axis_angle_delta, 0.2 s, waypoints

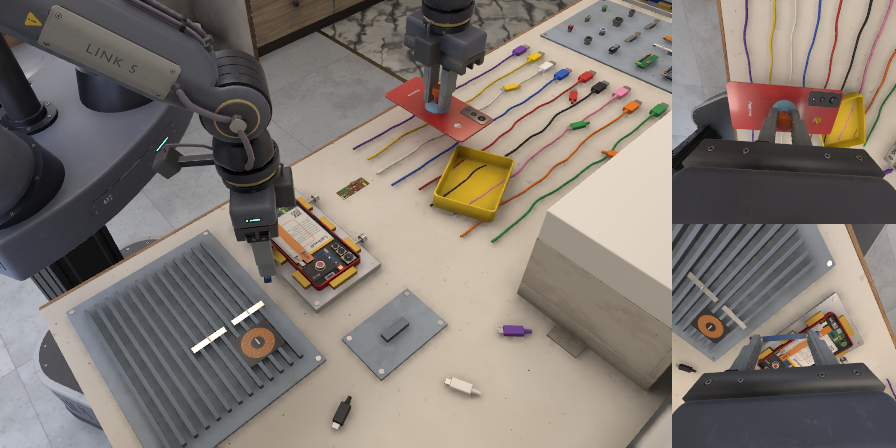R 465 -98 849, 0 0 -100, -49 87 0, 66. L 592 235 879, 0 0 -100, 89 -46 0, 18. Camera 738 -456 1372, -29 60 -75, 92 39 -5

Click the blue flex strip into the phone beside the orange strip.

right position: 0.9 3.4 -0.1; rotation: 0.02 -0.01 1.00 20.2; gripper: 6.0
left position: 0.0 0.0 0.0; rotation: 0.20 0.28 -0.94 0.6; gripper: 0.0
